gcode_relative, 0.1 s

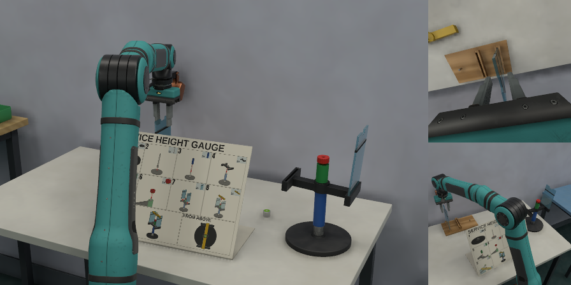R 801 238 186, -1 0 -100, 4 100 0, 35. Camera -1015 -723 840, 87 37 -34, 39 -92 0

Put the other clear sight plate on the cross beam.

G91 G1 X0.0 Y-0.2 Z-1.4
